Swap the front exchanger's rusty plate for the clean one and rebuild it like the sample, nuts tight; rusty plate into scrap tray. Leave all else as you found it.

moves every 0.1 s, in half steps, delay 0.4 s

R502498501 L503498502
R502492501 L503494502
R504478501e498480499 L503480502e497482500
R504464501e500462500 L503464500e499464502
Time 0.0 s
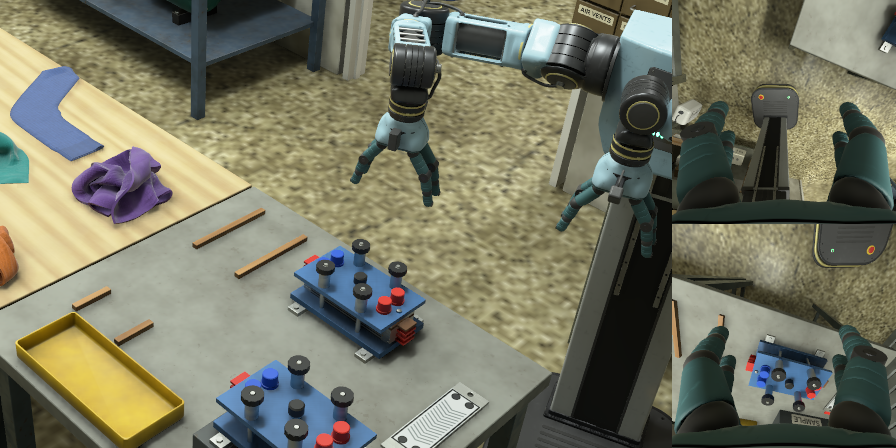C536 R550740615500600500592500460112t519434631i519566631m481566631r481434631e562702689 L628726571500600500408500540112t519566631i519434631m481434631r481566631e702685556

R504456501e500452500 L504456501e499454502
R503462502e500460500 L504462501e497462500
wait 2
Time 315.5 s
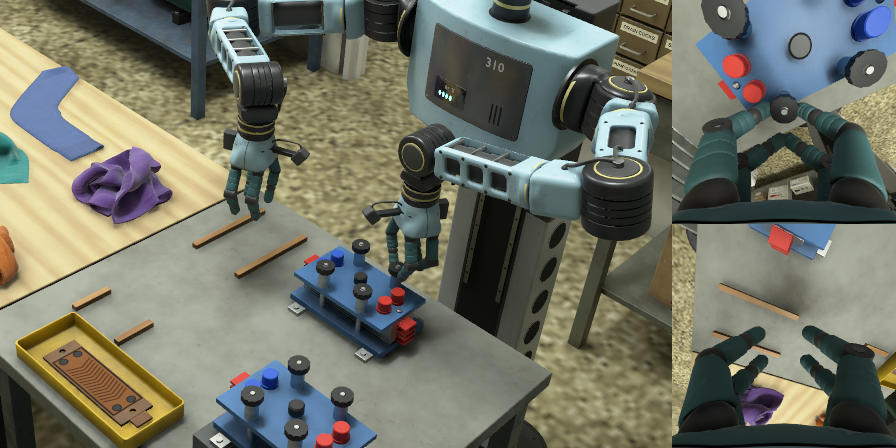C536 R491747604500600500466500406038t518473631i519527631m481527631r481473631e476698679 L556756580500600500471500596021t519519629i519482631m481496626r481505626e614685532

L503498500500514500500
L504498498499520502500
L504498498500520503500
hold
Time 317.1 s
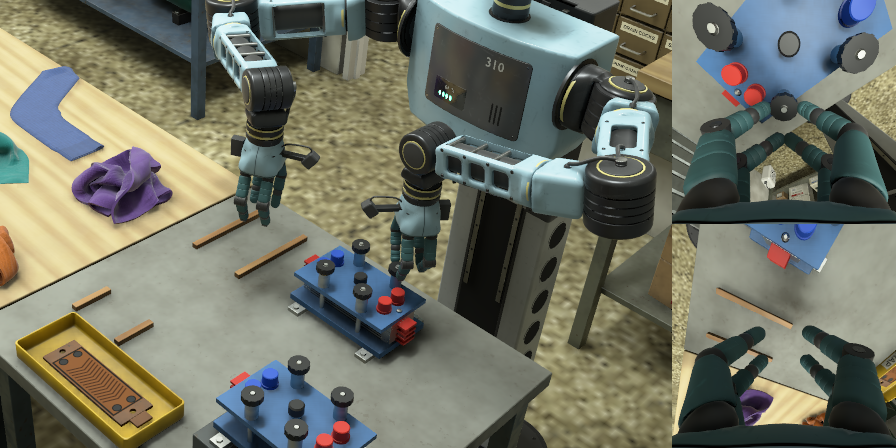C536 R496747599500600500477500403038t518473631i519527631m481527631r481473631e476698674 L556754579500600500486500599026t520521630i519479631m481493627r481508627e614684532

R566524432497460500500 L525494410500380500500m500493502r500507502
R545544456497472500500 L520498406500378500500r500504501
R523552480 L517500404498378499500t500501500
R509546495 L516500406498382499500
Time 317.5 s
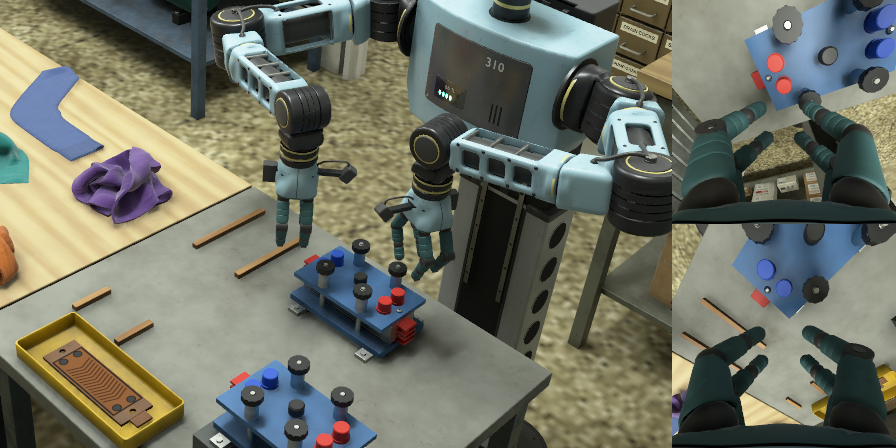C536 R510746583500600501506501400038t518473631i519527631m481527631r481473631e480698656 L559747570500600501449499586037t519527631i519474631m481478630r481521630e622682531

R502530501 L514500417498400499500m500499500r500501500
L512500436498424499500e523496503
L507498462498454499500e509494502
L502498484
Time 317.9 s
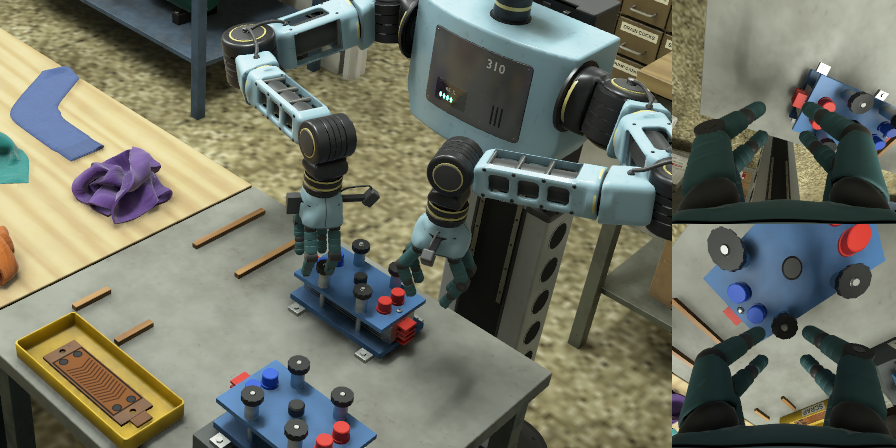C536 R517752575499600500521500402038t518473631i519527631m481527631r481473631e486701645 L562747555499600501407499537037t519526631i519473631m481474631r481526631e634682531

hold
hold
hold
hold
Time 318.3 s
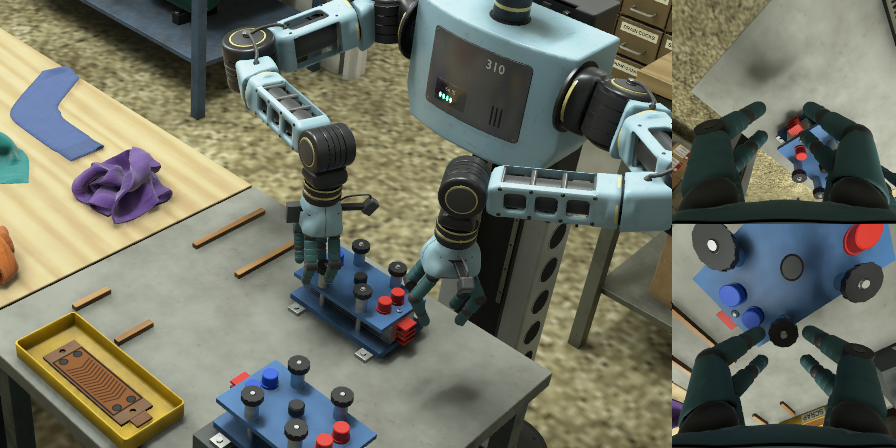C536 R518756575499600500522500402038t518473631i519527631m481527631r481473631e486703645 L564747542500600501401500485038t519527631i519473631m481473631r481527631e640682531

hold
R499498504 L499498504
hold
hold
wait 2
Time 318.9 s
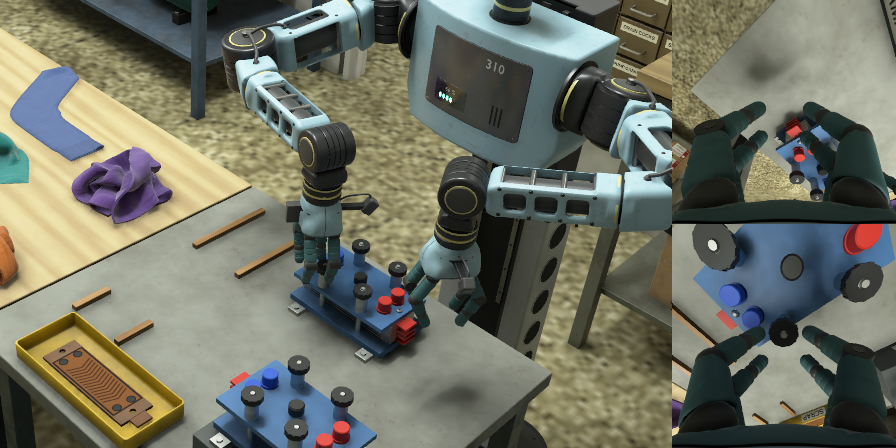C536 R518756575499600500522500402038t518473631i519527631m481527631r481473631e486703645 L564747542500600500401500484038t519527631i519473631m481473631r481527631e640682531

R501500508501542498500t501511500i500488500m500488500r500512500
R502500514501578498500
R500500513501572498500t500503500i500497500m500497500r500503500
R501500508500540500500t500509496i500483493m500485494r500515494
Rt500523489i500464480m500468481r500532481
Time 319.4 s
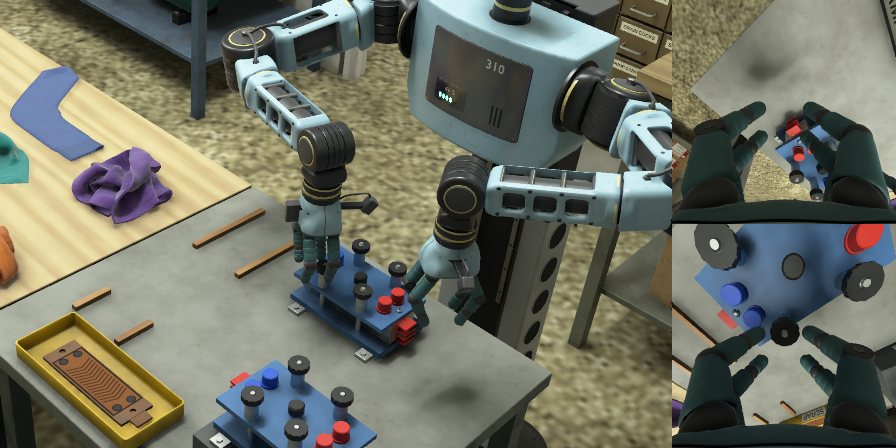C536 R517756575499600500522500402038t518473631i519527631m481527631r481473631e486703646 L564747542500600500401500484038t519527631i519473631m481473631r481527631e639682531

Rt500534480i500452463m500456465r500545465
Rt500533480i500453463m500466471r500534471
Rt500535479i500452462m500467473r500533472
Rt500534480m500468474
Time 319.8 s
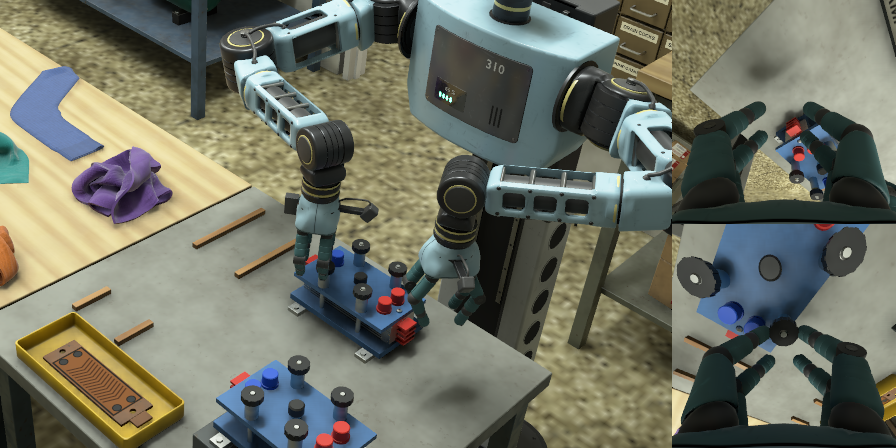C536 R517756577500600500485500401025t518479631i519520631m481517630r481483631e486704647 L564747542500600500401500484038t519527631i519473631m481473631r481527631e639682531

R500496503500504500500
R502496504500524500500
R503498510500550500500
R507498513500584500500r500532473
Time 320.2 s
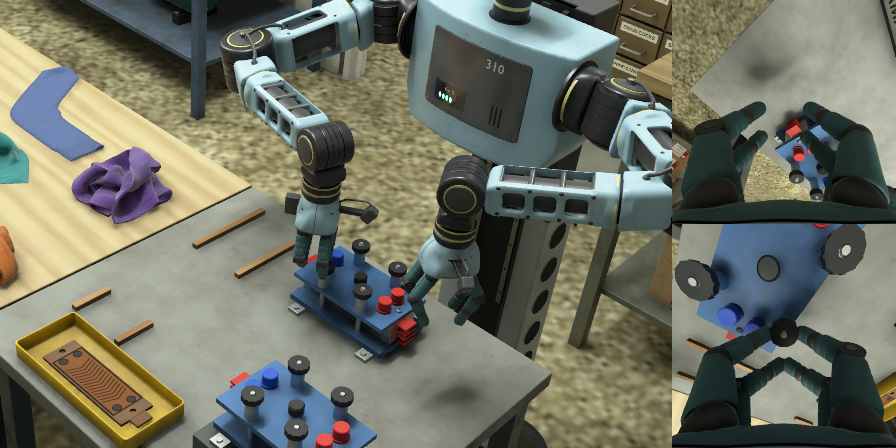C536 R517756577500600500484500401021t518482629i519519630m481504625r481495625e486704647 L564747542500600500401500484038t519527631i519473631m481473631r481527631e639682531

R512498517500612500500
R515498517500630500500
R519498515498638499500
R521498512498640499500t500533481i500452463m500469474r500532474
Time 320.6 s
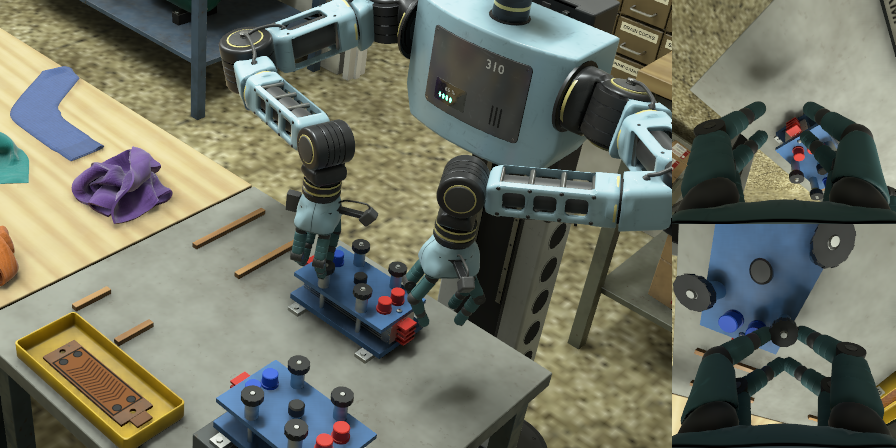C536 R518756578500600500466500406021t518482629i519519630m481505625r481495625e485704647 L564747542500600500401500484038t519527631i519473631m481473631r481527631e639682531

R522498507500640500500
R522498502500638500500
R522498497500638500500
R521498493500638500500
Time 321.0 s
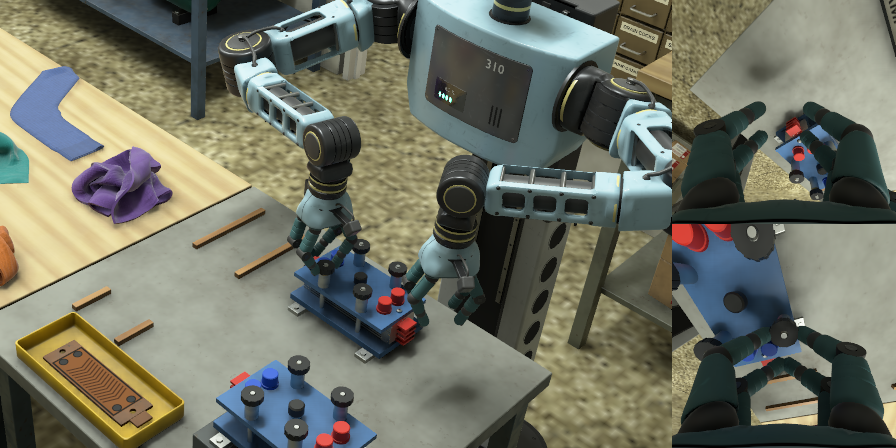C536 R520756581500600500410500456021t518482629i519519630m481505625r481495625e485706648 L564747542500600500401500484038t519527631i519473631m481473631r481527631e639682531

R519498489498638499500
R514498486498640499500t501532482i500453464m500469475r500531474
R512498484500636500500
R507498485500616500500
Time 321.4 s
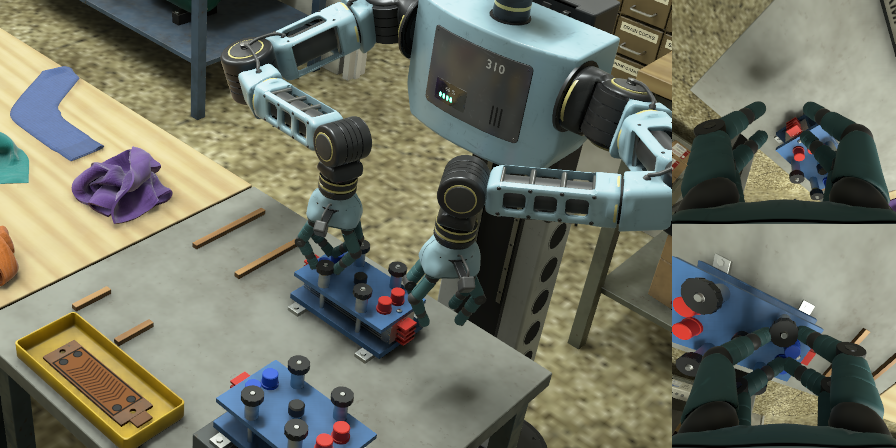C536 R524756581500600500407499538021t518482629i519519630m481505625r481495626e487709647 L564747542500600500401500484038t519527631i519473631m481473631r481527631e639682531

R504498488499588502500
R502498494499554502500
hold
hold
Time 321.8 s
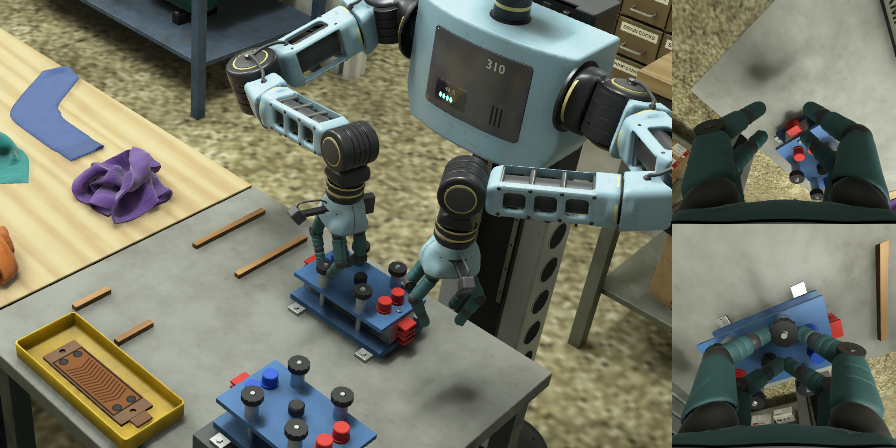C536 R527756578500600501465499594021t518482629i519519630m481505625r481495626e489712644 L564747542500600500401500484038t519527631i519473631m481473631r481527631e639682531

R499496502
hold
R493498502t501531483i499454465m500470476r500530475
R498498503498500499500
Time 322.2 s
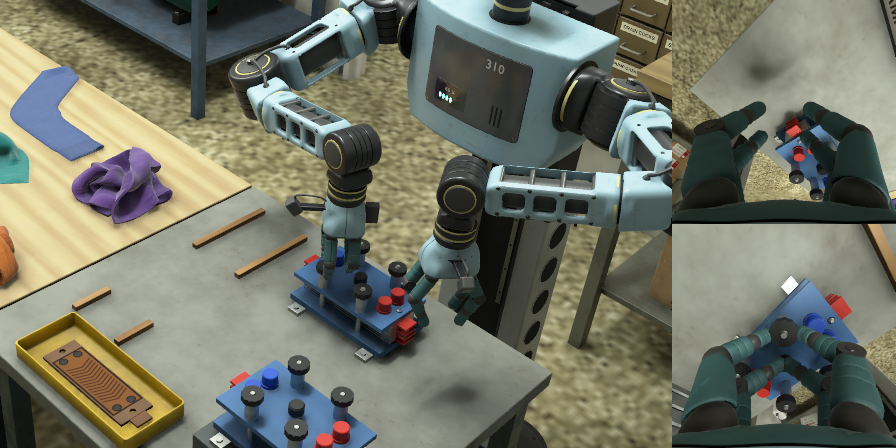C536 R527756577500600501495499600021t517482629i519519630m481505625r481495626e491713643 L564747542500600500401500484038t519527631i519473631m481473631r481527631e639682531

R499500504t501524489i499462477m500477484r500524483
Rt500508497i500486495m500491495r500509495
Rt500499500i500501500m500501500r500499500
Rt500497500i500503500m500503500r500497500
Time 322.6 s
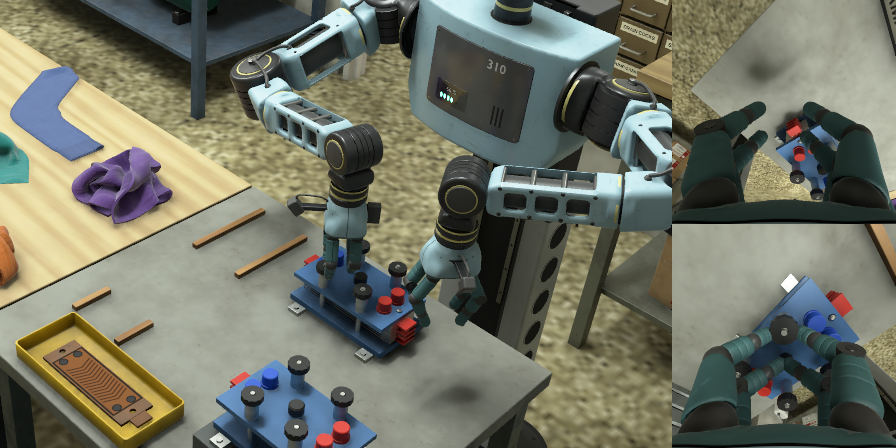C536 R528756576500600500496500600020t518482629i519518630m481505625r481495626e491713643 L564747542500600500401500484038t519527631i519473631m481473631r481527631e639682531

Rt500496500i500505500m500504500r500496500
R500500503t501492501i500508500m500514503r500486503
Rt501491501m500516504r500484504
Rt501495501i500504500m500515504r500485504
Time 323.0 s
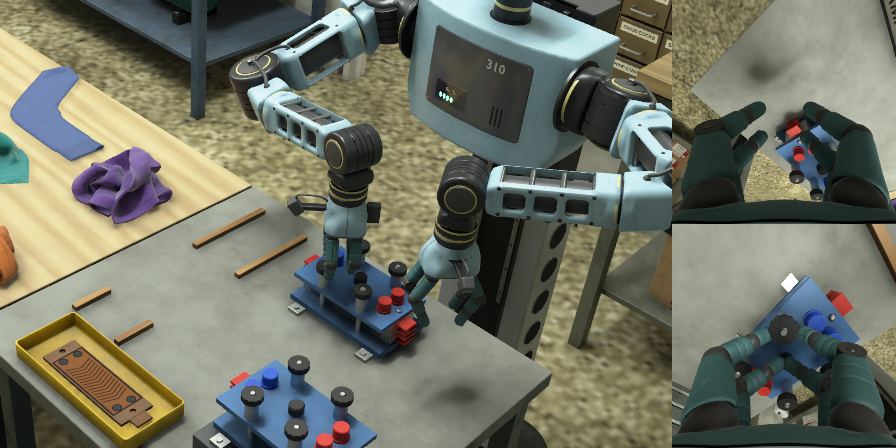C536 R528756577500600500496500600024t518480630i519520631m481506626r481494626e491713643 L564747542500600500401500484038t519527631i519473631m481473631r481527631e639682531

Rt500500501i500501500m500510502r500490502
Rm500506501r500494501
Rm500503501
R496498502m500502501
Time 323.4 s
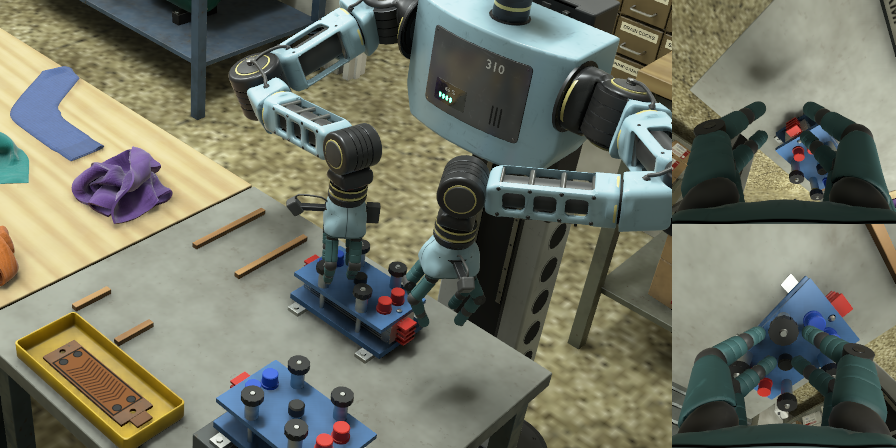C536 R528756577500600500496500600037t518473630i519526631m481516628r481484628e491713643 L564747542500600500401500484038t519527631i519473631m481473631r481527631e639682531

R494496501
hold
hold
hold
R499498507499480502500t500507499i500495500m500494500r500505500
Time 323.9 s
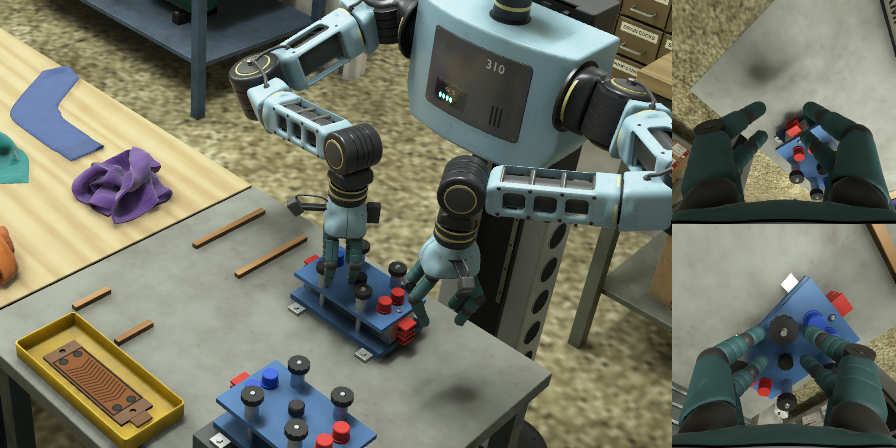C536 R528756577500600500496500600038t518473631i519528631m481526631r481474631e491713643 L564747542500600500401500484038t519527631i519473631m481473631r481527631e639682531

R499498512499464502500t500512500i500488501m500488500r500511501
R497498510500466500500i500489500
Rt500502500i500495500m500495500r500504500
Rt500503499i500497499r500501500
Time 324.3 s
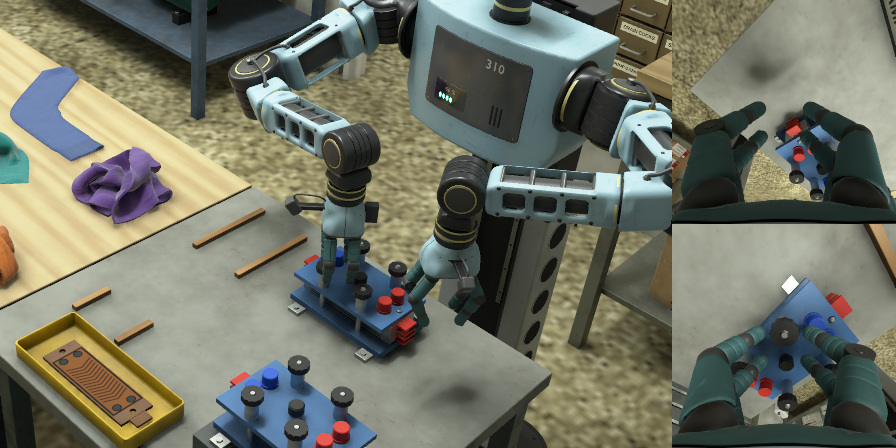C536 R527756576500600500496500600038t518473631i519528631m481527631r481474631e491713643 L564747542500600500401500484038t519527631i519473631m481473631r481527631e639682531

Rt500514494i500481492m500485493r500516493
Rt500524489i500468483m500471484r500530484
Rt500528485i500461477m500466478r500534478
Rt500527487i500463478m500477485r500523485
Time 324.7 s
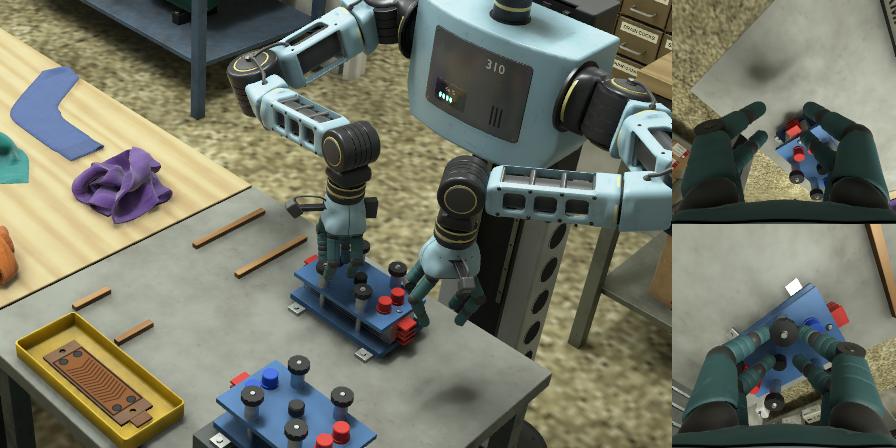C536 R527756577500600500479500598025t518480632i519521632m481517631r481483631e490712644 L564747542500600500401500484038t519527631i519473631m481473631r481527631e639682531

Rt500526488i500463479m500479487r500521487
R500498503499510502500r500521486
R500498503499518502500
R502498501500526500500
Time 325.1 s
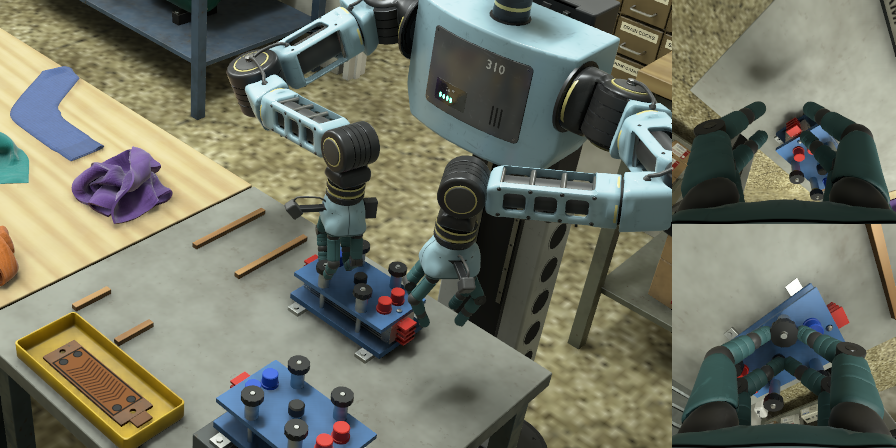C536 R527756577500600500479500598021t518482630i519519631m481505626r481495626e490712644 L564747542500600500401500484038t519527631i519473631m481473631r481527631e639682531

R500498500500526500500
R502498501500520500500t501525488i500464479r500520487
hold
hold
hold
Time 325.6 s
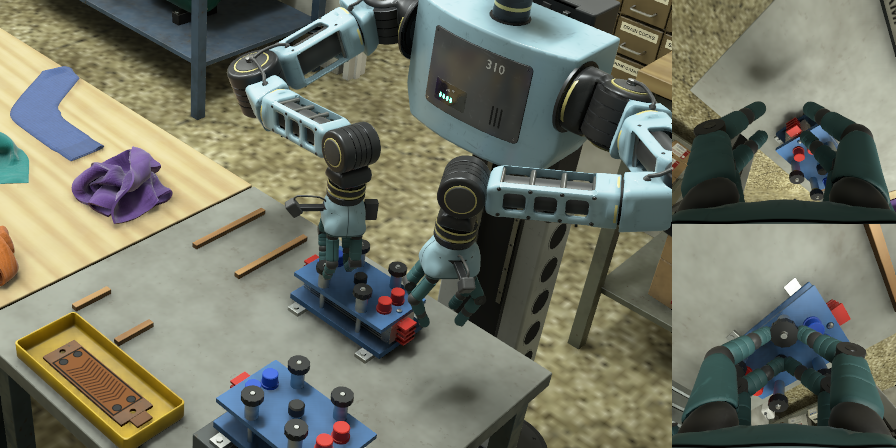C536 R527756577500600500486500599021t518482631i519519631m481505626r481495626e490713643 L564747542500600500401500484038t519527631i519473631m481473631r481527631e639682531

Rt501519492i500472486m500484491r500516491
R501492506t500507498i500490497m500495497r500505497
R499476504t500499500i500501500m500501500r500499500
R497460508500496500500t500497500i500503500m500503500r500497500e490468500
R483450525500470500500t500496499i500505499m500505500r500496500e475460519
R463454547500438500500t501493500i500508500m500514503r500486503e458448543
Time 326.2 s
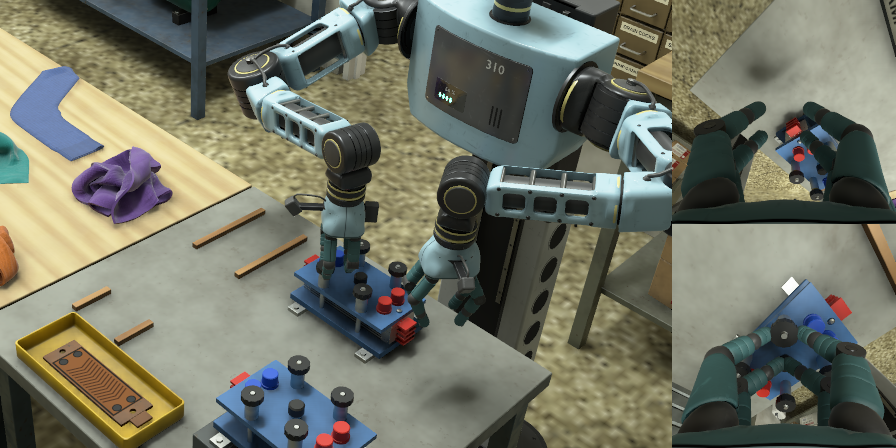C536 R527756576500600500494500600022t518481631i519519631m481505626r481495626e491713643 L564747542500600500401500484038t519527631i519473631m481473631r481527631e639682531

R441470568500408500500t501495500i500505500m500516503r500484503e448452573
R426484582500390500500m500514503r500485503
R418494588500382500500i500501500m500509502r500490502
R414498587501378498500m500506501
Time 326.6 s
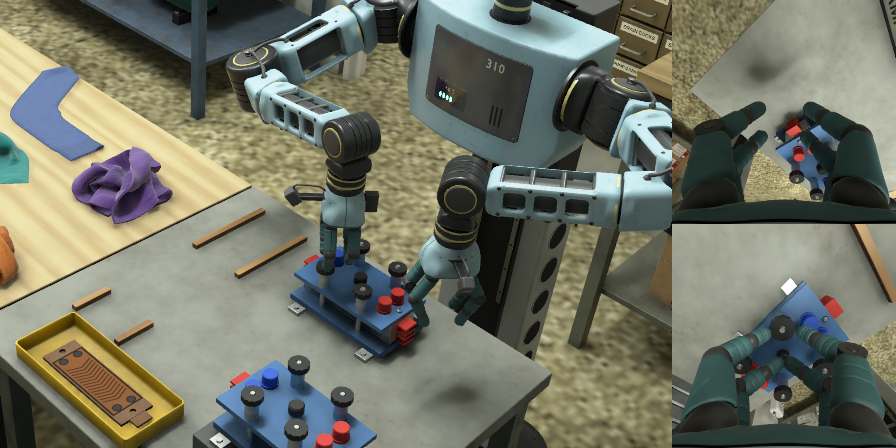C536 R526751578500600500489500599027t517478631i519522631m481508626r481492627e489709644 L564747542500600500401500484038t519527631i519473631m481473631r481527631e639682531

R413498584503378500500m500504501r500497501
R413500579502380501500
R425500566500398500500
R439500551500418500500
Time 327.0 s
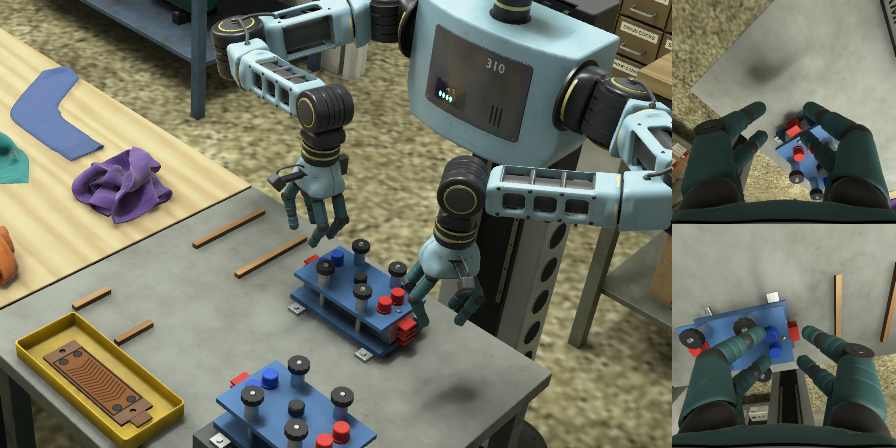C536 R514747590500600499434500575037t518473631i519526631m481523630r481476630e480702658 L564747542500600500401500484038t519527631i519473631m481473631r481527631e639682531

R464500530502450501500
R484500513502476501500
hold
R502498501
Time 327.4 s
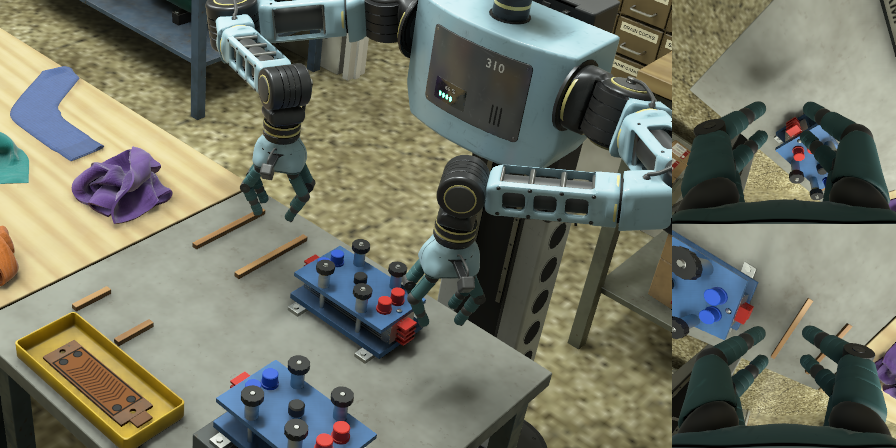C536 R501747602500600499402500521037t518473631i519527631m481527631r481474631e476700677 L564747542500600500401500484038t519527631i519473631m481473631r481527631e639682531

hold
hold
hold
hold
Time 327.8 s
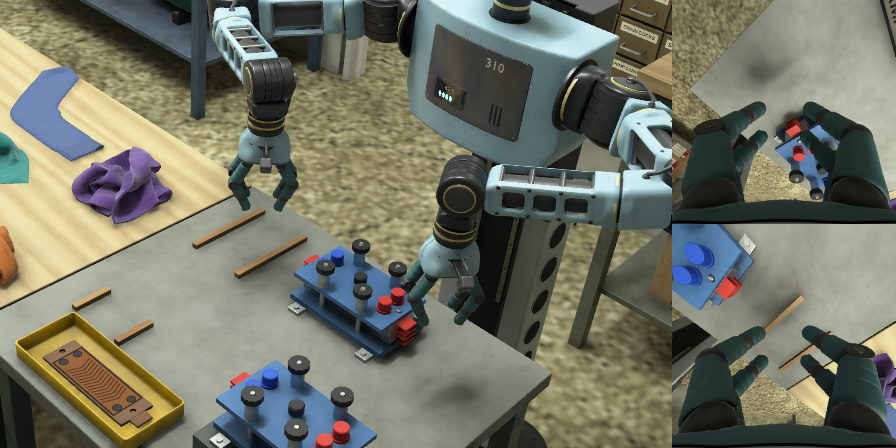C536 R494747607500600500400500492038t518473631i519527631m481527631r481473631e476699682 L564747542500600500401500484038t519527631i519473631m481473631r481527631e639682531

hold
hold
hold
hold
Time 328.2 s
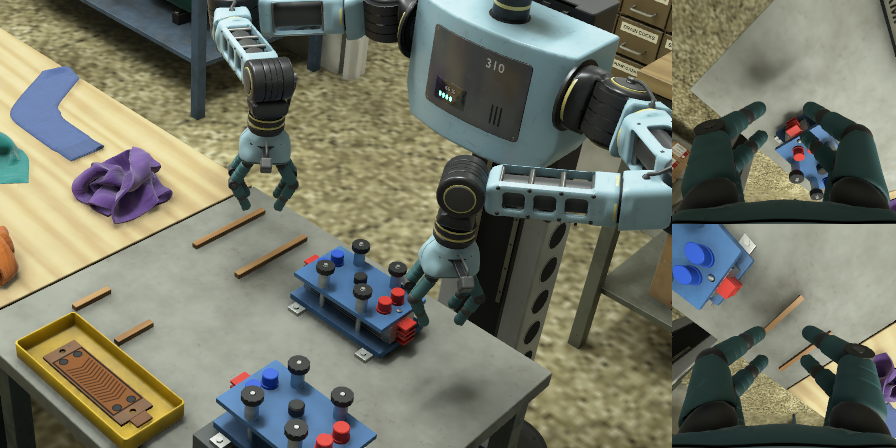C536 R495747608500600500400500492038t518473631i519527631m481527631r481473631e476699682 L564747542500600500401500484038t519527631i519473631m481473631r481527631e639682531

hold
hold
hold
hold
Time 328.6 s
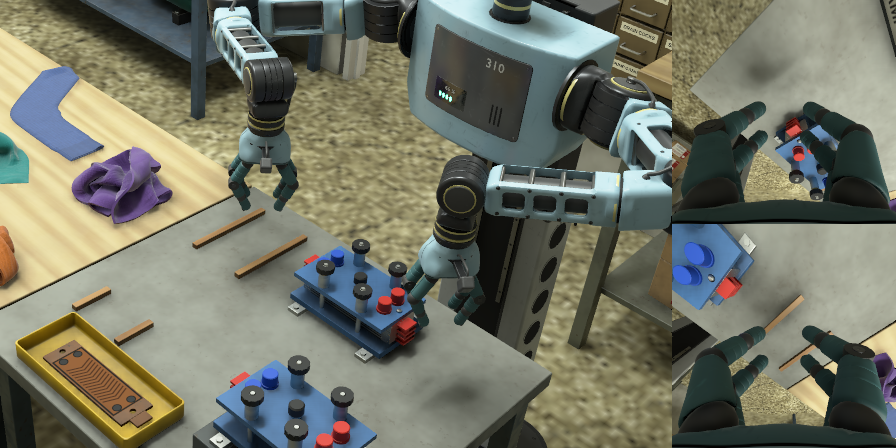C536 R495747607500600500400500492038t518473631i519527631m481527631r481473631e476699682 L564747542500600500401500484038t519527631i519473631m481473631r481527631e639682531

done
